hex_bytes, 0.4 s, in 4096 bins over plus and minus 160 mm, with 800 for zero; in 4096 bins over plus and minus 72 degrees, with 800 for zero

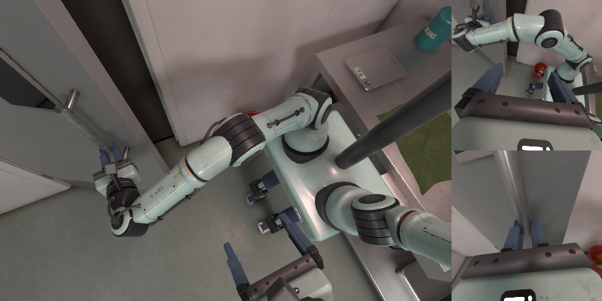R -292 619 234, -45 25 85, 88 0 47, 21. L 71 422 7, -30 61 73, 89 -9 44, 94. Camera 1664, 3 93 36, 100 -4 0

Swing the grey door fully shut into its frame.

8338838AA8218047F9FEF800800800800800800000
